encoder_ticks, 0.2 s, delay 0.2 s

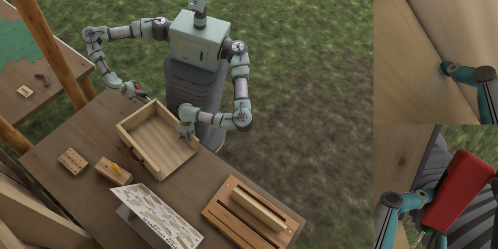R joints 90 62 -122 117 135 -88 -88, 258 -295 830, -53 18 -83, -77 30 56, 78, tips 0 -9 143, 60 41 149, -45 39 151. L joints 79 29 -102 116 -136 94 39, 398 92 808, 1 -1 -100, 92 -39 1, 8, tips 0 15 145, 5 -9 141, -4 -9 141. Torso joints 354. Base. Camera 1076 371 2141, -48 -19 -86, -40 91 2
3075,2755,664,3384,3581,1049,1049,78,0,-9,143,60,41,149,-45,39,151,2943,2379,887,3371,503,3115,2489,8,0,15,145,5,-9,141,-4,-9,141,354,0,0,2048

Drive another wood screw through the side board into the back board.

3075,2747,671,3376,3604,1057,1043,63,0,23,117,37,16,152,-28,9,150,2927,2373,878,3355,495,3104,2488,47,0,-26,110,-30,17,96,30,17,95,353,0,0,2048
